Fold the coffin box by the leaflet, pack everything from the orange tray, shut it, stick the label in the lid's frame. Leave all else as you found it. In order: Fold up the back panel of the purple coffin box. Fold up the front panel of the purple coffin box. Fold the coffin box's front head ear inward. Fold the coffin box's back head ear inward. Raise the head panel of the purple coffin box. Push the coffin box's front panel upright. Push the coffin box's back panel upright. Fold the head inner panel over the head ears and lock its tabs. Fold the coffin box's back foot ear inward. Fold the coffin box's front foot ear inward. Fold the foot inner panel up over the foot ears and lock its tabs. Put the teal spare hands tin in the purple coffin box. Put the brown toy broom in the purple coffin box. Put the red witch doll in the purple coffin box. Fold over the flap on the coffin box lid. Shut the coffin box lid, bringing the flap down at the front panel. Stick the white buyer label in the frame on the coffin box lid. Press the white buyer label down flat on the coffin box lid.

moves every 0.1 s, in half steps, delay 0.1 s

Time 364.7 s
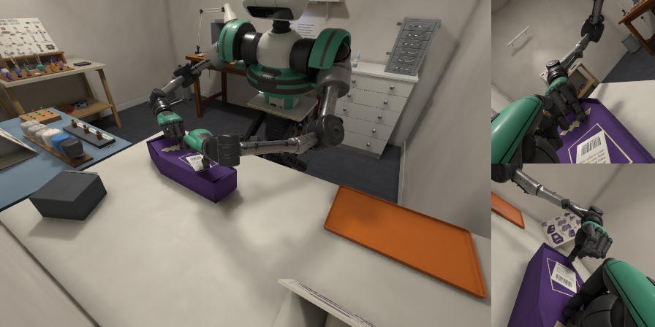C537 R449604417531583454547445431000t508549621i518547624m506544574r490540566l479539560e429577536 L469599389469591527549540422028t516483607i516423607m506456575r490460566l478461560e562578396

L506528485468496477500
L501526492470496480500
L502522496475496484500
L499516498482498489500
L498510501
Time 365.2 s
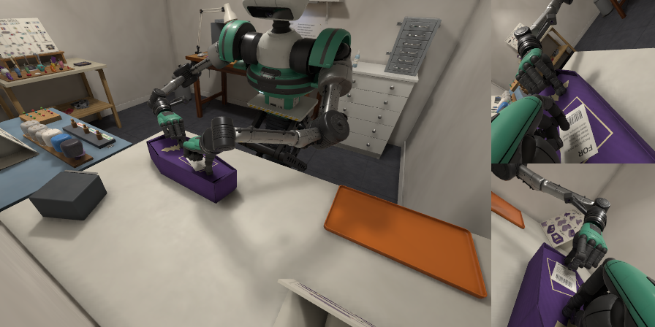C537 R449604417531583454547445431000t508549621i518547624m506544574r490540566l479539560e429577536 L470605386483598506556514418028t515483607i516423608m506456575r490460566l478461560e563575394

L497508502498500497500t501501500
L496506505
L495506506t501501500
L494506509
L494506509
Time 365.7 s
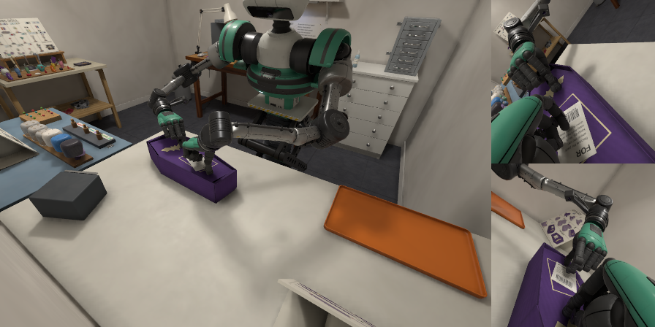C537 R449604417531584454547445431000t508549621i518547624m506544574r490540566l479539560e429577536 L469605387485599502556510418029t516484607i516423607m506456575r490460566l478461560e562575394

L493506510505502504500
R500510497 L493506508
L495504506507500502500
L495506506
L496506505504500502500
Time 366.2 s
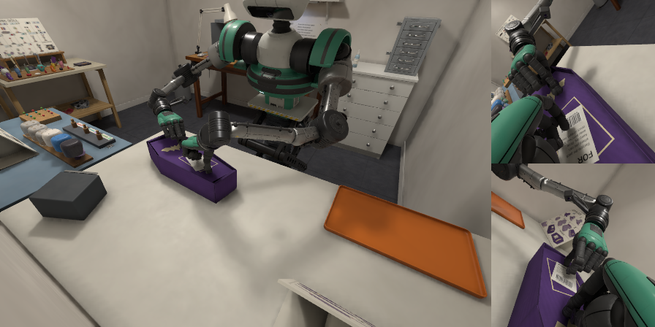C537 R449604417531584454547445431000t508549621i518548624m506544574r490540566l479539560e429578536 L468605389484599505556513418029t516484607i516423607m506456575r490460566l478461560e562576395

hold
Rt508501501i501492497m500500499r500500499l500500499
Rm500500497r500500497l501500497
L499504498502502499500
Rm500500497r500500497 L499498496498500497500
